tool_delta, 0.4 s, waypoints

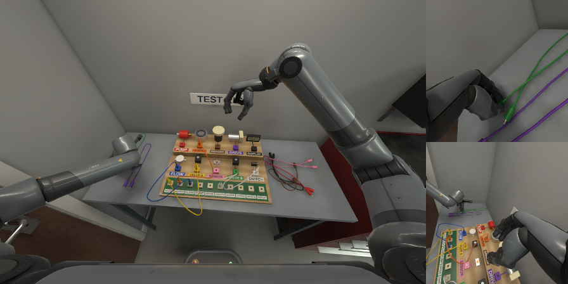R 77 311 413, -24 94 -25, -72 0 70, 36, tips 17 20 124, 26 73 125, 6 73 124, -13 40 67. L -445 620 384, -1 100 -2, 99 0 -17, 7, tips 16 -34 124, 24 -57 125, 6 -56 125, -13 -41 58. Base. Head 0 49. Camera 644, 0 75 66, 100 0 0

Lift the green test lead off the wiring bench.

R500500500500500500499t500500500i500500500m500500500r500500499 L504500472503493511493t502484495i499508497m500508496r500500500
